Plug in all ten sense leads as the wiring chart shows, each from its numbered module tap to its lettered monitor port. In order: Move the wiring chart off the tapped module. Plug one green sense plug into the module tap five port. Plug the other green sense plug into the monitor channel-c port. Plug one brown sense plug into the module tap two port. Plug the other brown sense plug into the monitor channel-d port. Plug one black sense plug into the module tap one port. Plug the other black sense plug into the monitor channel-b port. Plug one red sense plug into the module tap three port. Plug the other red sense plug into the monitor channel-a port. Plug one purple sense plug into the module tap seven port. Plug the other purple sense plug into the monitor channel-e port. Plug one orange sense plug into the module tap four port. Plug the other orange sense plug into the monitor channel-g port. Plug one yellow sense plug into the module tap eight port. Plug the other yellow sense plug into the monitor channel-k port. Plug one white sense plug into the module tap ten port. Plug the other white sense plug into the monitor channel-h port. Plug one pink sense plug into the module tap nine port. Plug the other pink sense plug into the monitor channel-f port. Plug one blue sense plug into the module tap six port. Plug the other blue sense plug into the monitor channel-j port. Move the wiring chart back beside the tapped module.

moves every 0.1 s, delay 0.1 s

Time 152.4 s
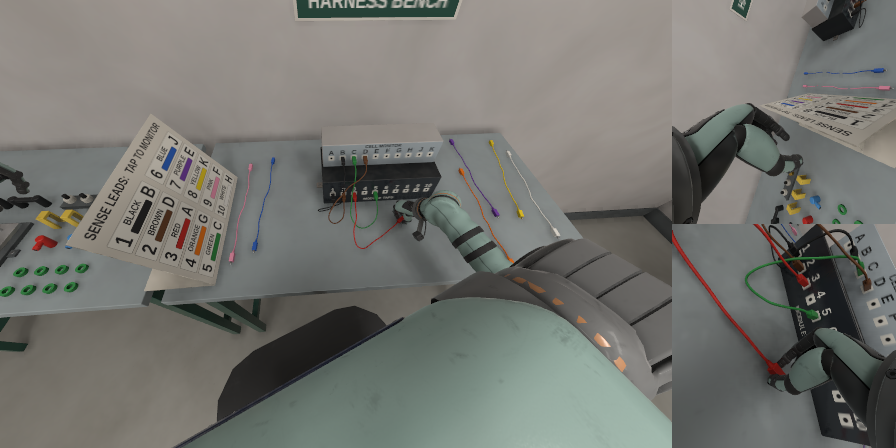C557 R556654356515598514434500575004t513527605i513551606m505537563e597611268 L372569304476597507470500405015t513480604i513441605m505464562e369535208 E474555

R501490499t500502499i500497499e500500501
R501482499t501506498i501494497m500500498e502498502
R500479499i501494497m500500497
R500481499t501504499i501496499
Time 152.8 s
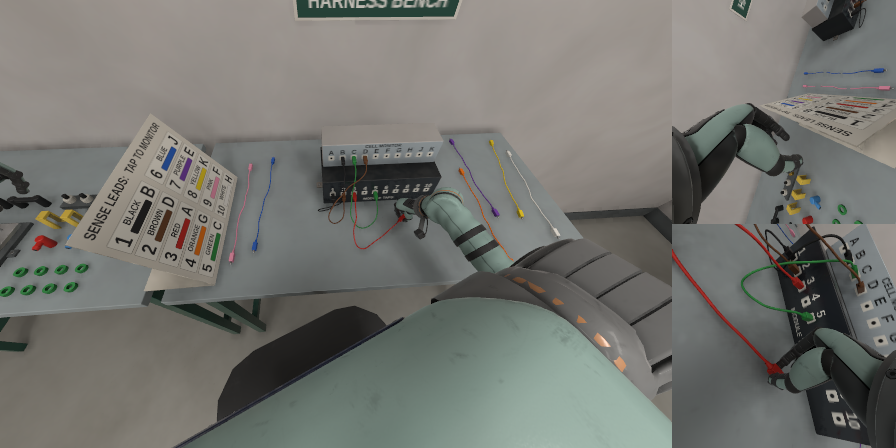C557 R556649355515598514434500575002t513528604i513549605m505537562e598610268 L372569304476597507470500405015t513480604i513441605m505464562e369535207 E474555

R501488500t500504499m500500497
hold
Rm500500498
hold
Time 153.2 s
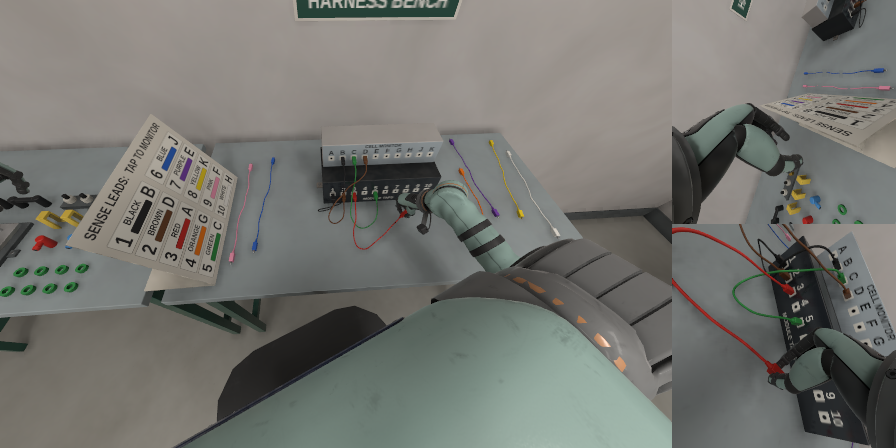C557 R556645356515598514434500575002t513528604i514549606m505537559e599609269 L372569304476597507470500405015t513480604i513441605m505464562e369535207 E474555

R500496499i500495498m500500499
R500482499500496500500t501506499i501494498m500500498
R499466499500492500500t501507498i501493498
R498451500500488501500t501508498i501493498m500500498e521476520
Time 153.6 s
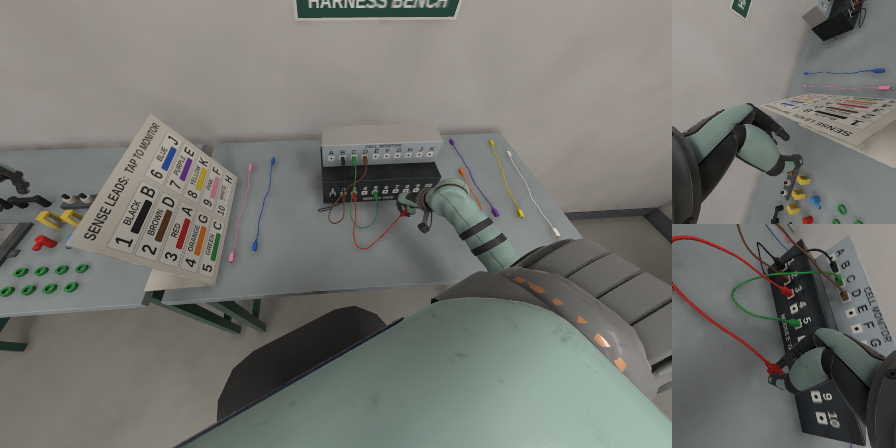C557 R556638356514598514430500571002t513528605i514549606m505537557e603605272 L372569304476597507470500405015t513480604i513441605m505464562e369535207 E474555

R496441501499484501500t501509497i501491497m500500498e523468527
R485440505499481500500t501510497i501490496m500500498e518465538
R472446510500479500500t501512496i502488496m500500498e506467547
R457463516500479501500t501513496i502487495m500500498e489479552
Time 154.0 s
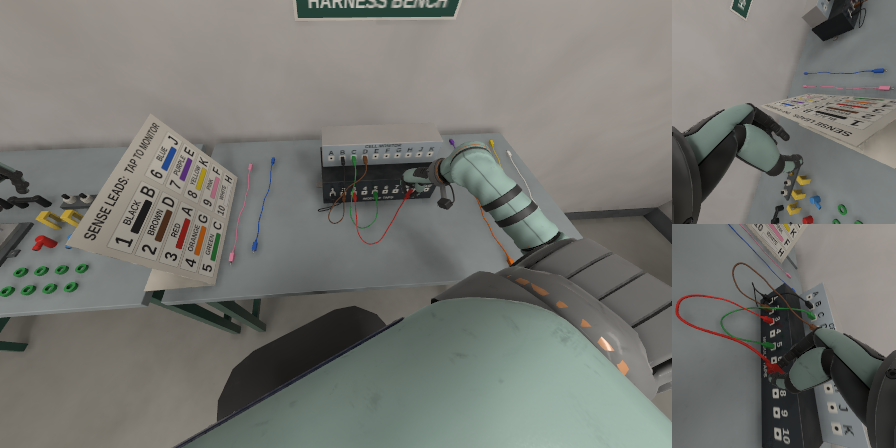C557 R550616358511598517415500553002t513529604i513548605m505537555e610591288 L372569304476597507470500405015t513480604i513441605m505464562e369535208 E474555

R446480521499480501500t501514495i502486495e473491554
R441491524499482500500e461499552
R439495524500483500500t502514495e453503547
R439497523501483501500e448503541
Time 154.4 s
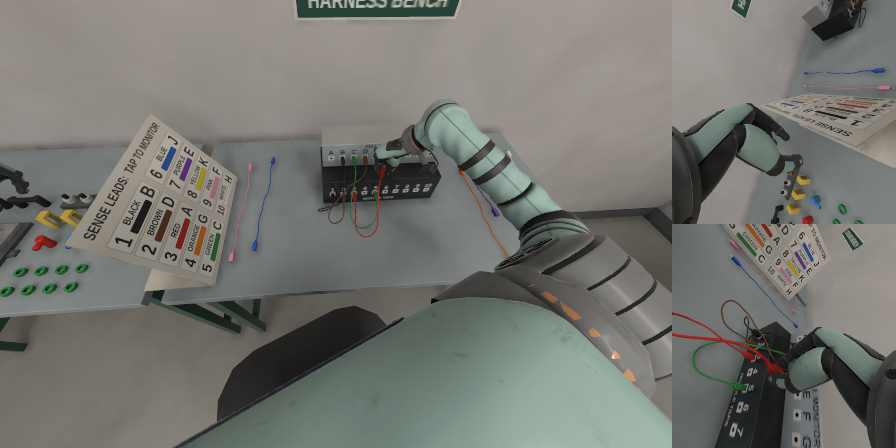C557 R523609368505598518403501523001t513529604i513548606m505537553e594589310 L373569304476597507470500405015t513480604i513441605m505464562e369535207 E474555

R441499521501483501500e446502536
R449504518500484501500e450502526
R461511514500487501500
R478514511501492501500
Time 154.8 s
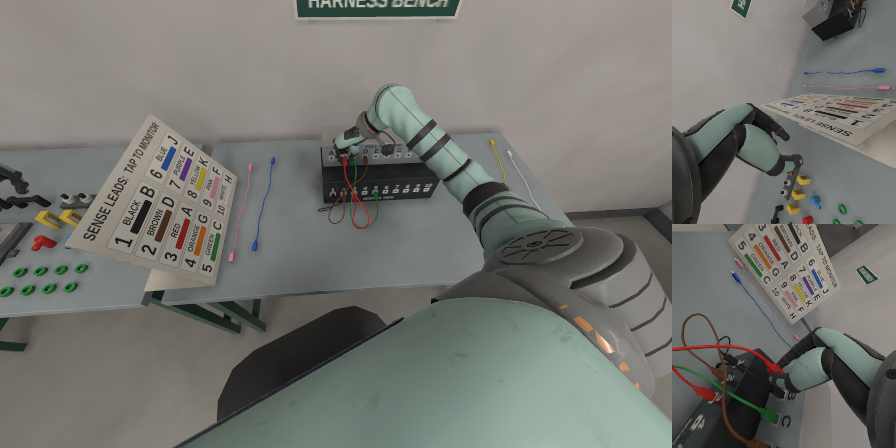C557 R501612377501598518400501499001t513529604i513548606m505537553e573589322 L373569304476597507470500405015t513480604i513441605m505464562e370535207 E474555

R491515509501496501500
R498514508
R500511508
R500506506t501511496i502488495
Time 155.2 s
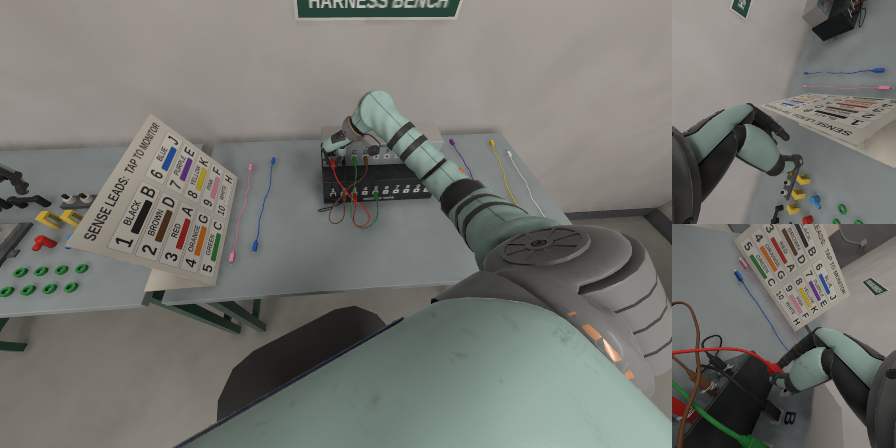C557 R499618381499598518400500496001t513529604i513548606m505537553e568591323 L373569304476597507470500405015t513480604i513441605m505464562e370535207 E474555

Rt501510497i502489496
R500499500t501506499i501493498
Rt501507498i501494498
Rm500500501
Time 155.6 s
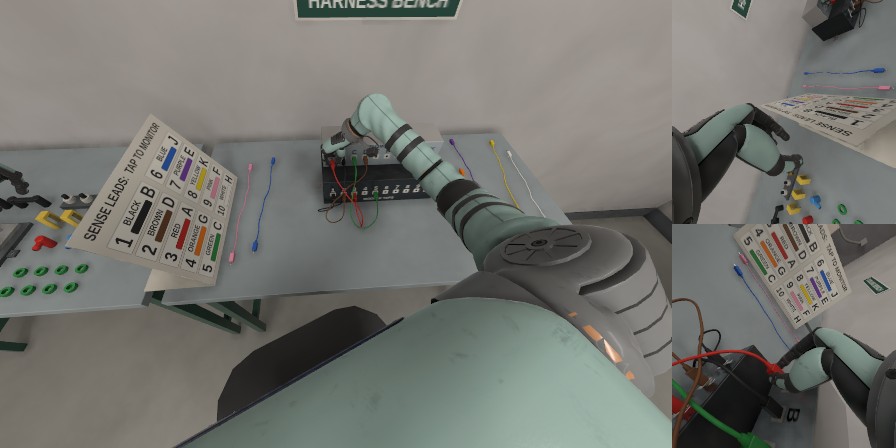C557 R498619382499598519400500496002t513528605i513548606m505537553e567591323 L373569304476597507470500405015t513480604i513441605m505464562e370535207 E474555

hold
hold
R500500500499502500500
R500500501498504500500
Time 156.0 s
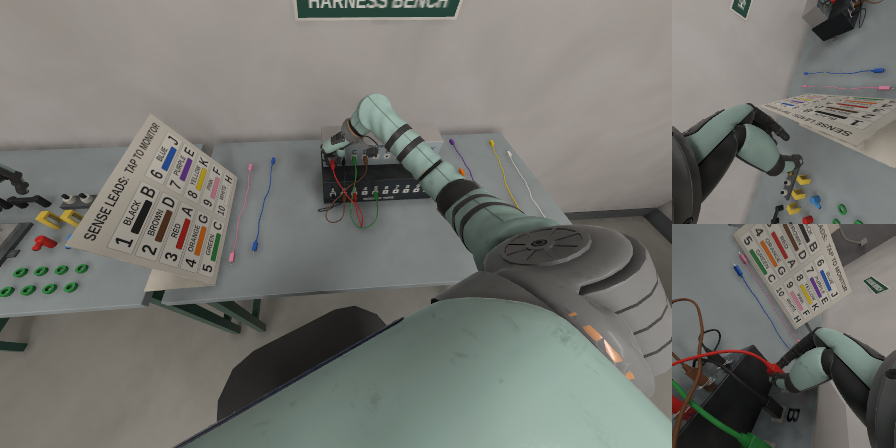C557 R498619382499598519400500496002t513529604i513549606m505537554e567591323 L373569304476597507470500405015t513480604i513441605m505464562e370535207 E474555

R500500502498503500500
R500499502
R500499503
R501499505
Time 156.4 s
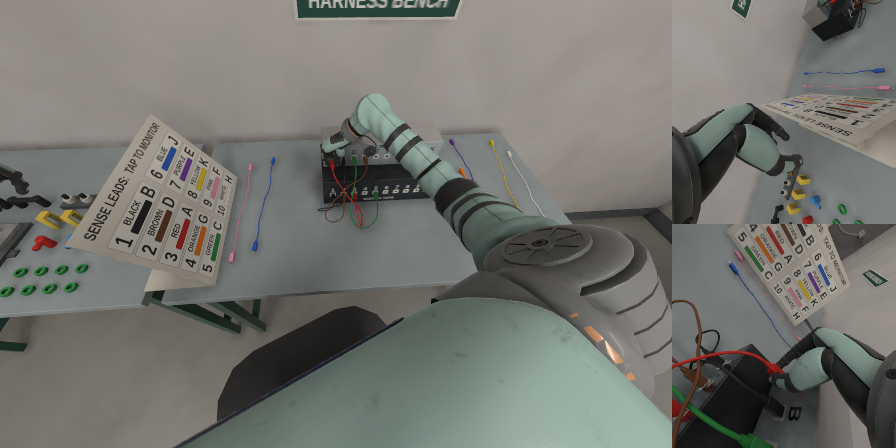C557 R498620383500599516400500500002t513528604i513549606m505537554e566590324 L373569304476597507470500405015t513480604i513441605m505464562e370535207 E474555

R501498504
Ri501493498
Rt501508498i501491497
Rt501510497i502490496m500500499
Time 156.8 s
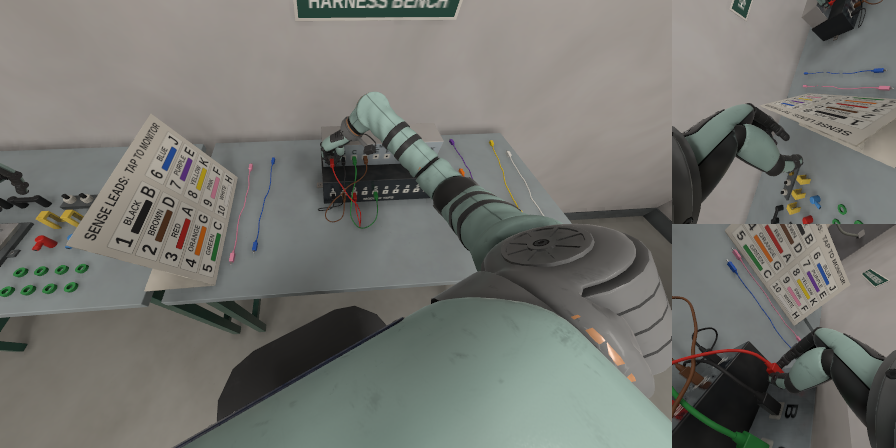C557 R498619385500599516400500500002t513529604i513549606m505537554e565590325 L373569304476597508470500405015t513480604i513441605m505464562e370535207 E474555

Rt501512496i502488495
R502499502t502520492i504480491
R502499504t504530485i506471484
R502499505t504532483i507470482
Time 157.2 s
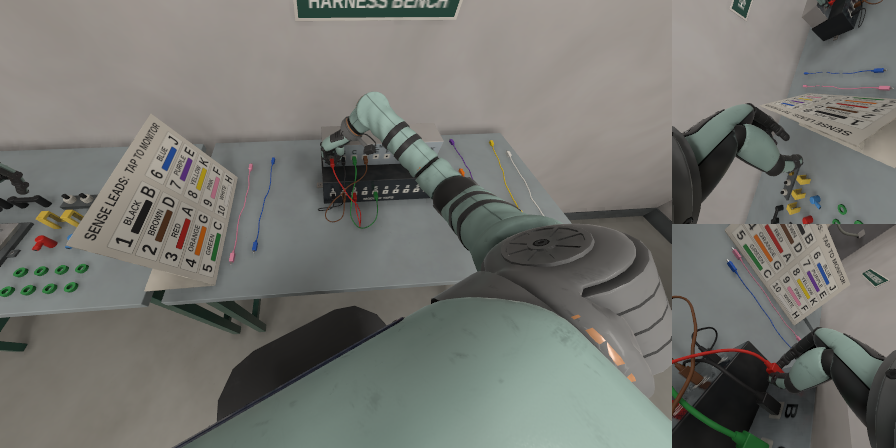C557 R498620385500599516400500500001t514529604i513548605m505538553e564590325 L373569304476597507470500405015t513480604i513441605m505464562e370535207 E474555

R503499506
R504500507t503531484
R504500507
R504500507
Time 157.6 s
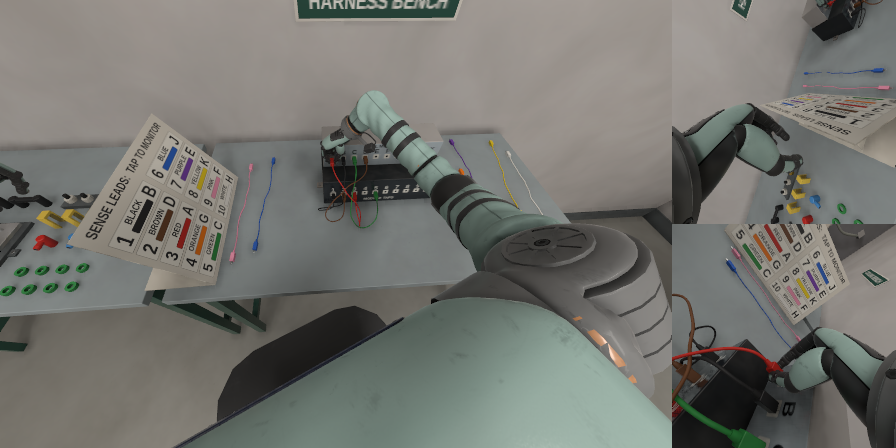C557 R498620387500599516400500499000t515530604i514548605m505537553e564589326 L373569304476597508470500405015t513480604i513441605m505464562e370535208 E474555

R505501508
R504500507
R504498505
R503499505
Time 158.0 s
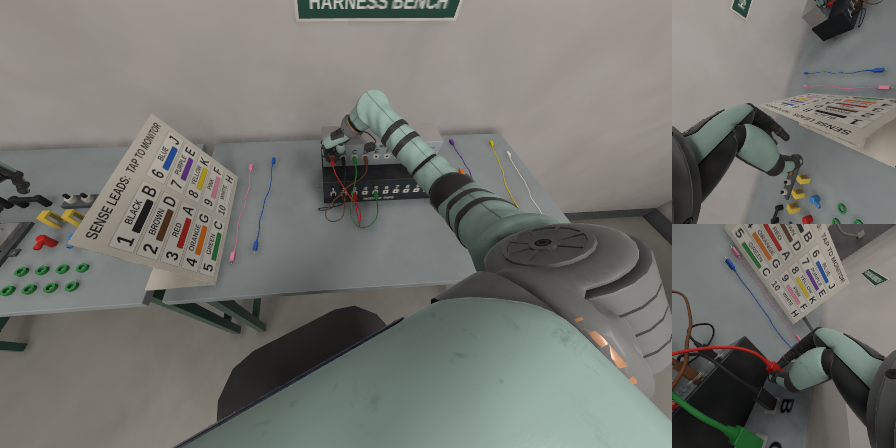C557 R498620388500599516400500499000t515530604i514548605m505537553e563589327 L373569304476597508470500405015t513480604i513441605m505464562e370535208 E474555

hold
hold
hold
hold
R503499502t500521491i504479490
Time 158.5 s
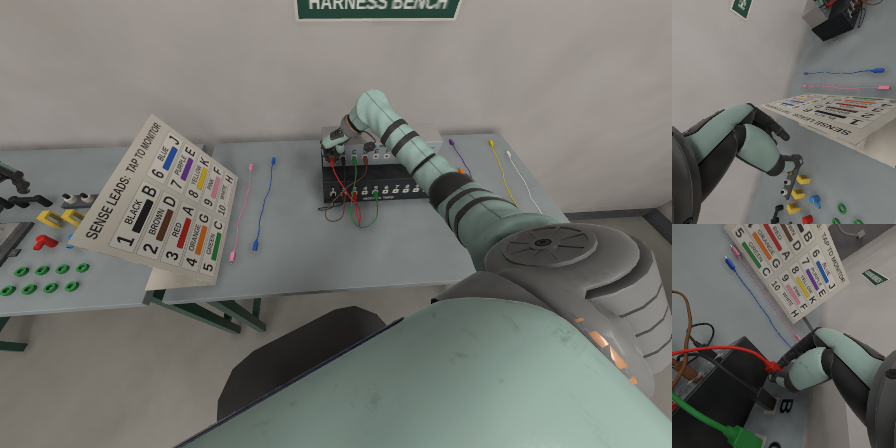C557 R498620388500599516400500499000t515530604i514548605m505537553e563589327 L373569304476597508470500405015t513480604i513441605m505464562e370536208 E474555

R502499499500500500500t500505498i501495498
R502498499t500499500i500501500
Rt501499500i500501500
Rt501498500i500501500
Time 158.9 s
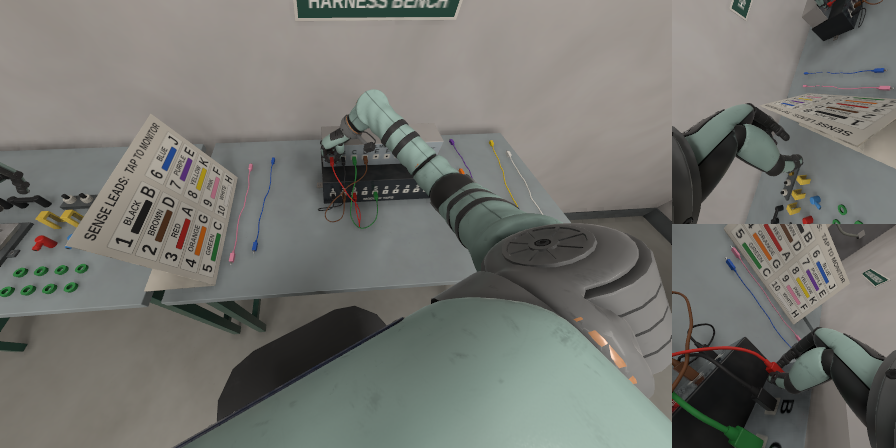C557 R498620387500599516400500499003t515528604i514550606m505537553e563589325 L373569304476597507470500405015t513480604i513441605m505464562e370535207 E474555

R501496498t500498500i499502500
R501484496t499494500i499506500m500500502
R505473493500502500500t498493500i499509499m500499504
R521475491500510500500i499507499
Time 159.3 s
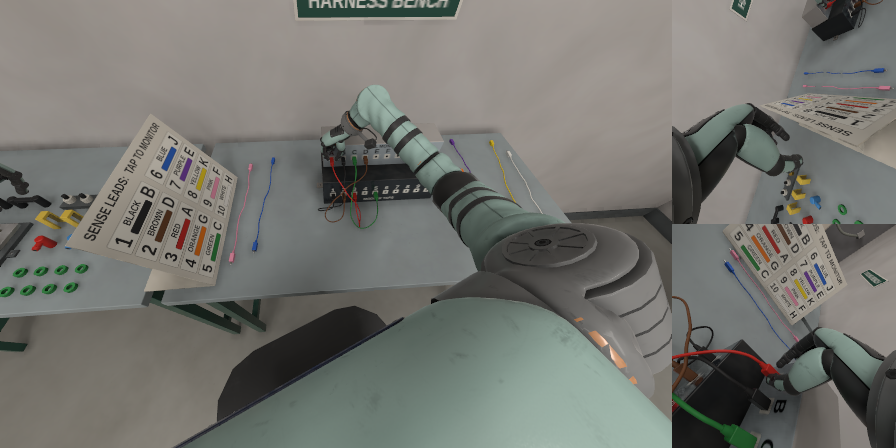C557 R500612385501599516400500503012t514522604i513557605m505537556e566587326 L373569304476597507470500405015t513480604i513441605m505464562e370535207 E474555

R539482491500520500500i500503500m500498504
R550490491500525500500m500499504e543504480
R555496491500527500500m500499503e543505475
R556499492499529501500m500500502
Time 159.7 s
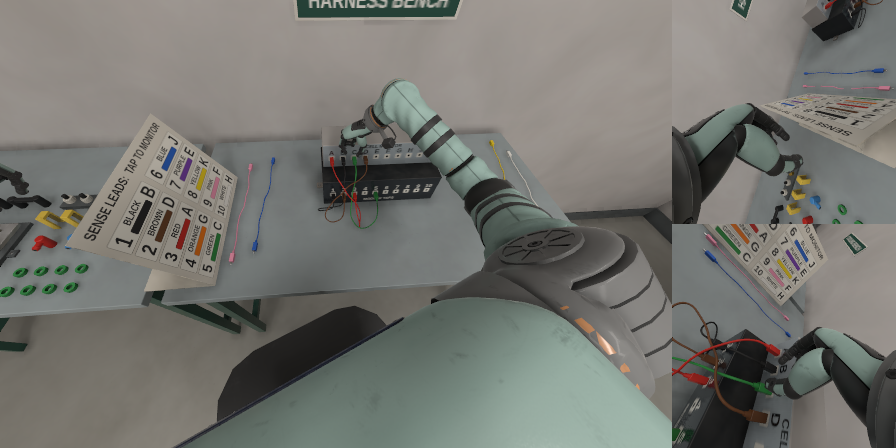C557 R522609382507599515409500541014t513520604i513559605m505535560e585588318 L373569304476597508470500405015t513480604i513441605m505464562e369535207 E474555

R555500492499529500500m500500502
R555499492500528499500
R554499492500528500500m500501501e531496472
R554499492500529500500m500501501e526497473
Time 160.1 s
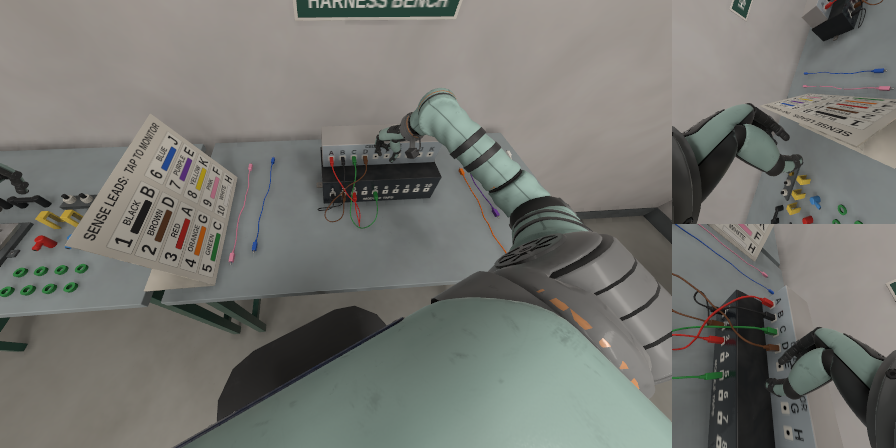C557 R543609379511599512430499572014t513520604i513559605m505535561e601586305 L373569304476597507470500405015t513480604i513441605m505464562e369535207 E474555

R556499492500529499500e524495474
R556499492500529499500m500501501e521494475
R555499492500529500500e518494477
R556499492500529500500e515495478
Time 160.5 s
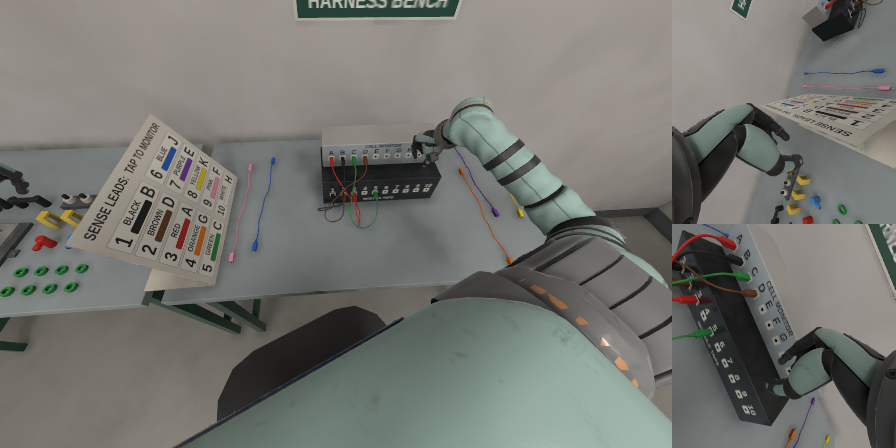C557 R567609376514599506468499595015t513520604i513559605m505536562e611584294 L372569304476597508470500405015t513480604i513441605m505464562e369535207 E474555

R556500492499529499500e513496480
R556499492499529499500e510496483
R556499491500529499500
R556499491500529499500
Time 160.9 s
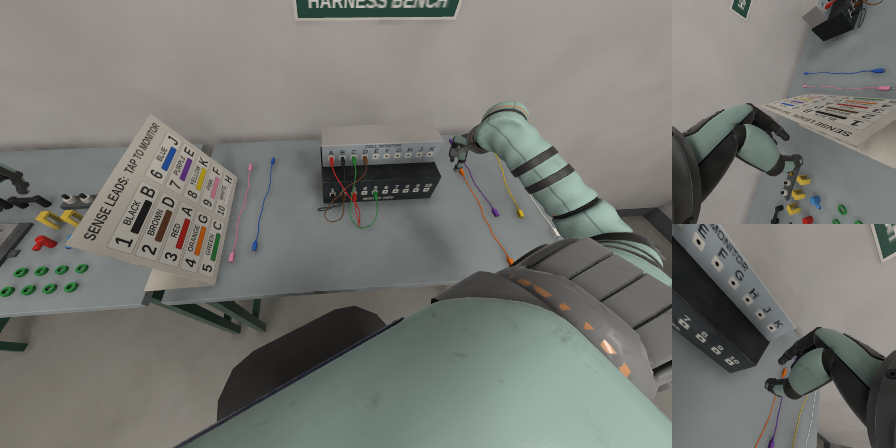C557 R592609372515599499511500599015t513520604i513559605m505537562e616582286 L372569304476597507470500405015t513480604i513441605m505464562e369535207 E474555

R556500491499529499500
R556500492499529499500
R556500492500529498500
R554502491500529499500
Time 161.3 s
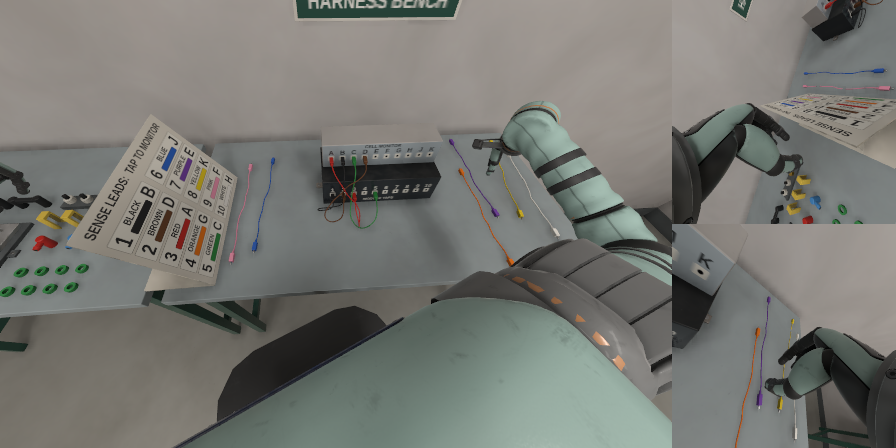C557 R619609369513599491557500582015t513520604i513559605m505537562e618581282 L372569304476597507470500405015t513480604i513441605m505464562e369536207 E474555

R550506492499529499500
R542515493499529499500
R534525494500529499500
R524536496500529499500
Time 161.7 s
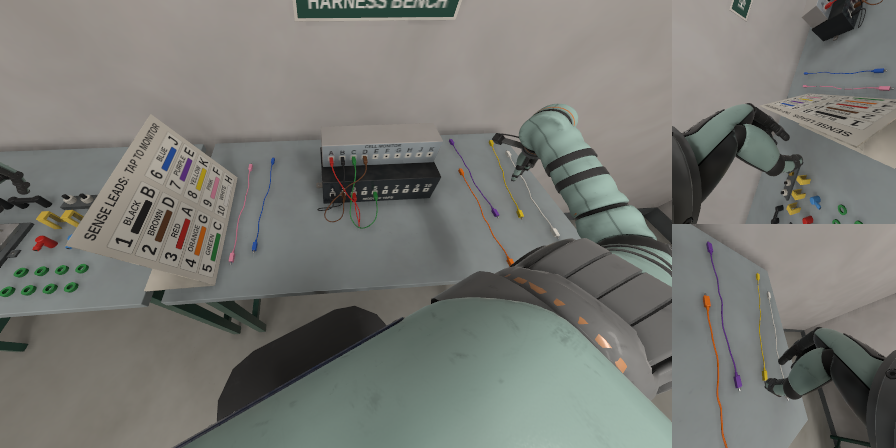C557 R635616367508599486584501554015t513520604i513559605m505537562e616582286 L372569304476597507470500405015t513480604i513441605m505464562e369536207 E474555

R516545497500529499500
R510550497500527499500
R507549497499523499500
R503539498500514499500
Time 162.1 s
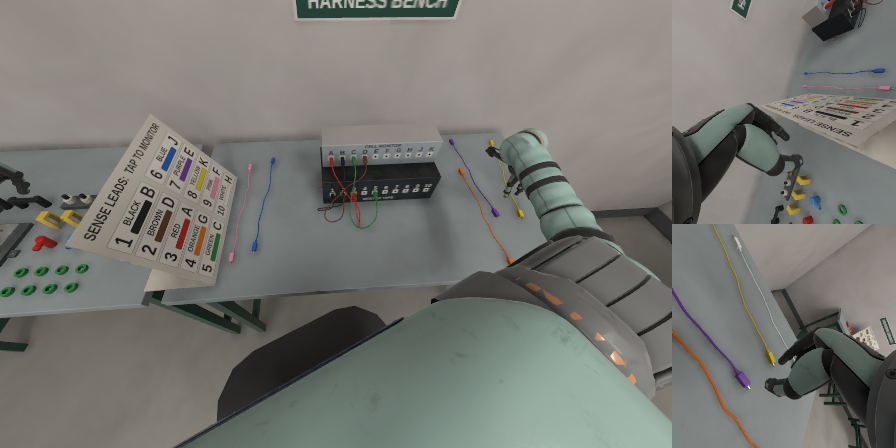C557 R641639366502599483599500514015t513520604i513559605m505537562e607589295 L372569304476597507470500405015t513480604i513441605m505464562e369535207 E474555

R501526498500506499500
R500515497
R499505498
R499501499
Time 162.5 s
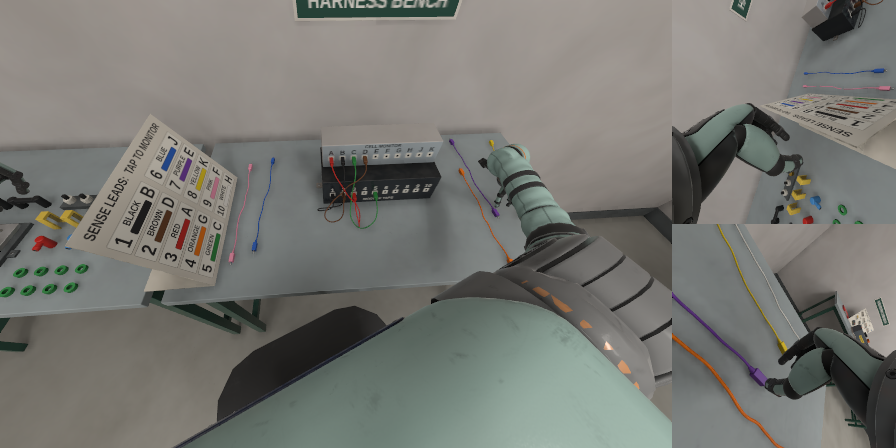C557 R641645366502598483599500511015t513520604i513559605m505537562e604591297 L372569304476597507470500405015t513480604i513441605m505464562e369535207 E474555

hold
hold
R500498499
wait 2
R500498498
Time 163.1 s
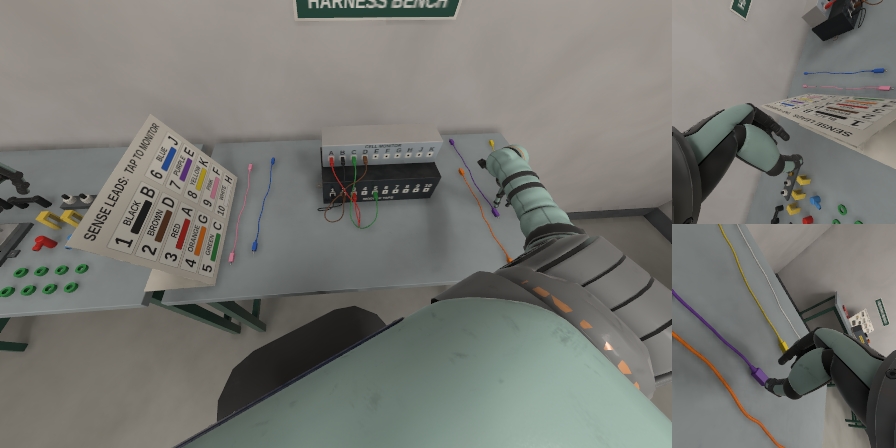C557 R641645366502598483599500511015t513520604i513559605m505537562e604591297 L372569304476597507470500405015t513480604i513441605m505464562e369535207 E474555

R499498498
hold
hold
hold
R500509499
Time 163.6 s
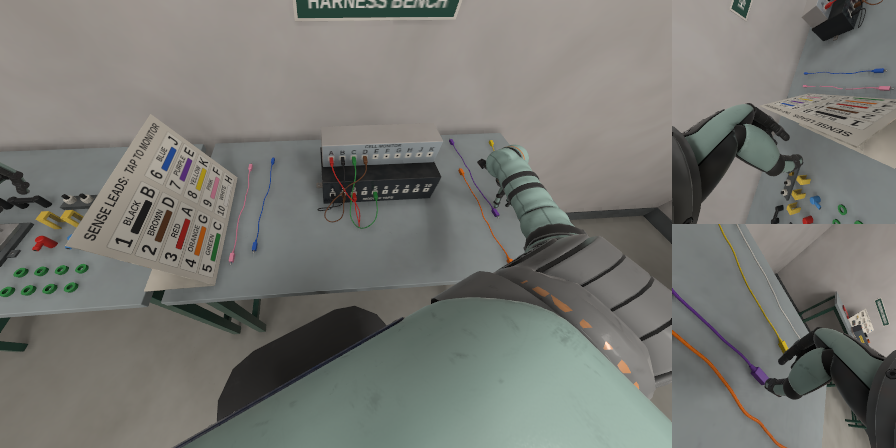C557 R640645365502598483599500511015t513520604i513559605m505537562e604592297 L372569304476597507470500405015t513480604i513441605m505464562e369535207 E474555

R499518498500501500500
R499517499
R499513499
R500507499
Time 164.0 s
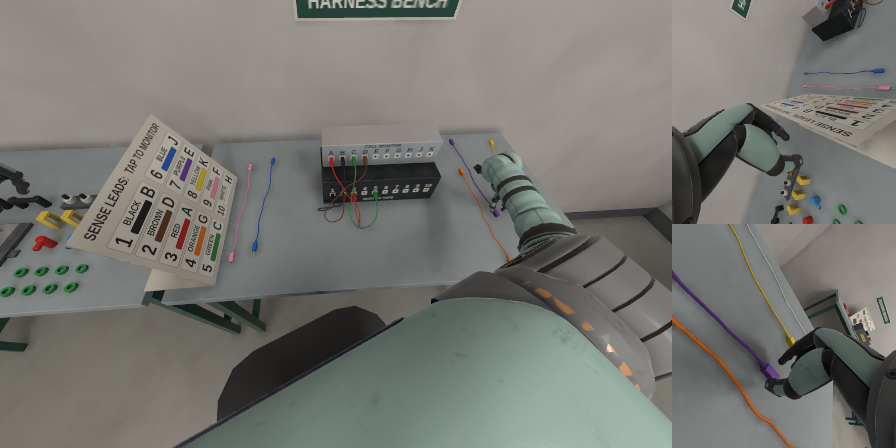C557 R640652365502598483599500510015t513520604i513559605m505537562e601593298 L372569304476597507470500405015t513480604i513441605m505464562e369535207 E474555

R500502499
hold
hold
Rt499504500i500495500
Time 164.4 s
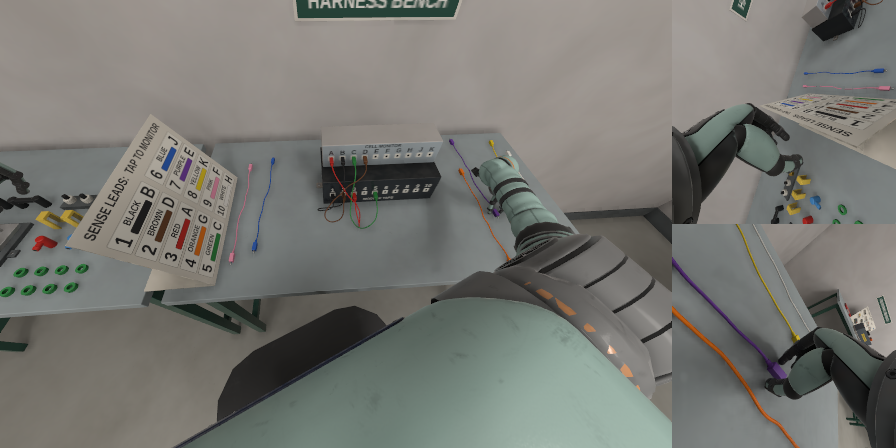C557 R640654365502598483599500510015t513520604i513559605m505537562e601593299 L372569304476597507470500405015t513480604i513441605m505464562e369535207 E474555

hold
Rt500504500i500494500
Rt500504500i500494500
Ri500494500
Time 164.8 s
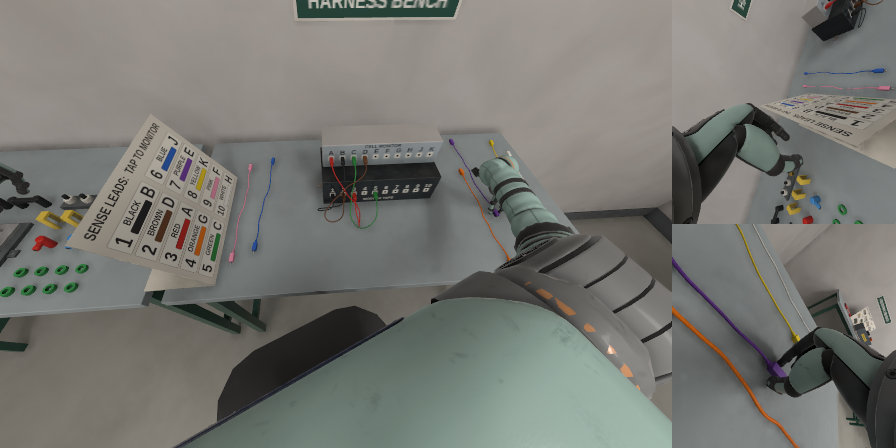C557 R640654365502598483599500510008t513524604i513553606m505537562e601593299 L372569304476597507470500405015t513480604i513441605m505464562e369535207 E474555

Rt500503500i501493500
Rt500504500i501493499
Rt500504500i501493499
Rt500502500i501496499
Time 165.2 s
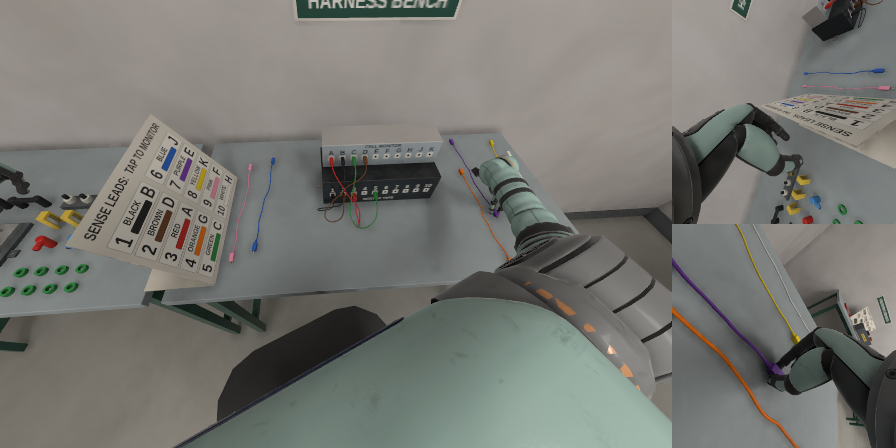C557 R640654365502598483599500510003t513527605i513548606m505537562e601593299 L372569304476597507470500405015t513480604i513441605m505464562e369535207 E474555

Rt500506498i501492497m500500498
Rt501508497i502490496m500500497
Ri501491497
Rt501510497i501491497m500500497
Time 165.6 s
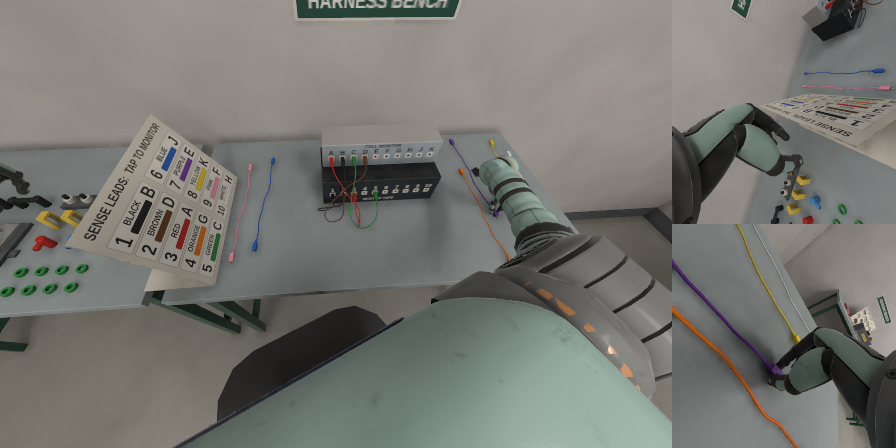C557 R640654365502598483599500510002t513527604i513547606m505537560e601593299 L372569304476597507470500405015t513480604i513441605m505464562e369535207 E474555

Rm500500497
Rt501509498
hold
Rm500500497
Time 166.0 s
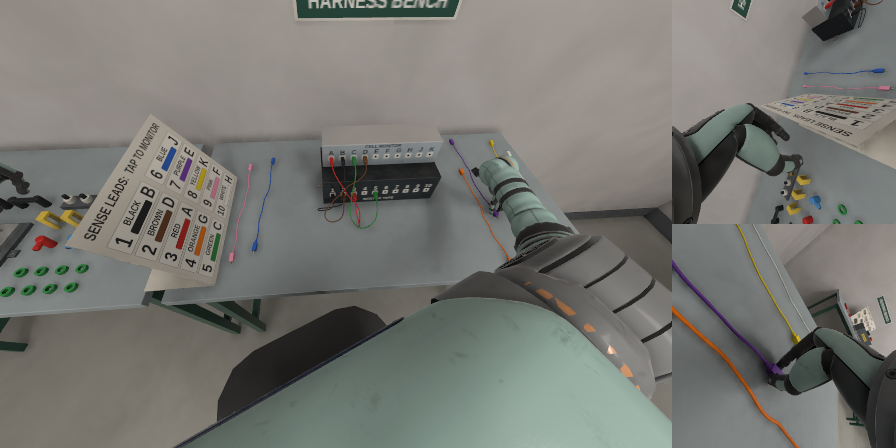C557 R640654365502598483599500510002t513527604i513547606m505537557e601593299 L372569304476597507470500405015t513480604i513441605m505464562e369535207 E474555

hold
R500494499
R500485499m500500498
R500479499
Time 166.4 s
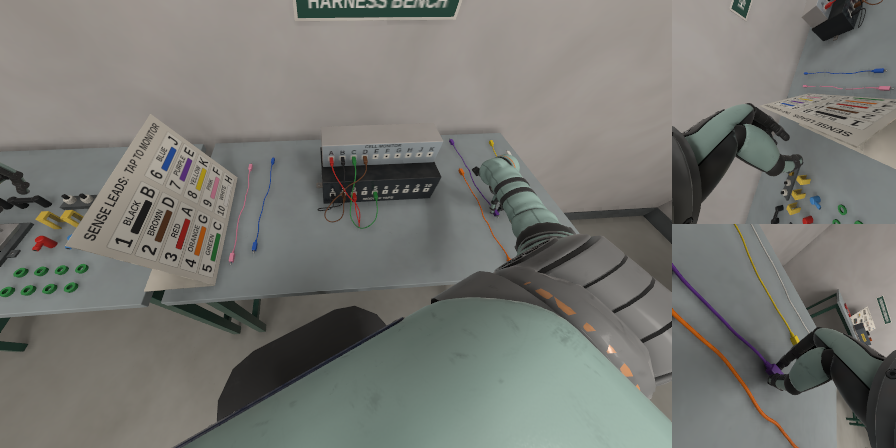C557 R640651365502598483599500510002t513527605i513547606m505537555e602593298 L372569304476597507470500405015t513480604i513441605m505464562e369535207 E474555

R500479498
R500484499
hold
hold
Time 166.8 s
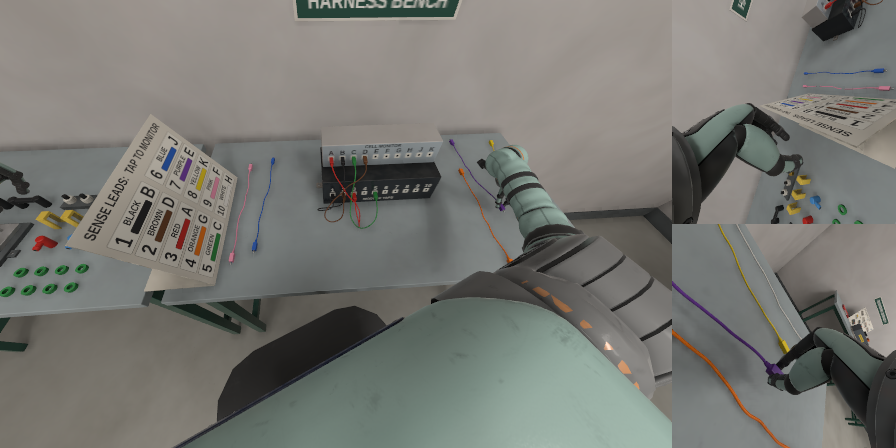C557 R640645365502599483599500510002t513527605i513547606m505537554e603592297 L372569304476597507470500405015t513480604i513441605m505464562e369535207 E474555

hold
hold
R499488498500494500500t502512497i502489497m500501499e509496494
R499477498499488500500t502515495i502486495e515492488
R500468499498482500500
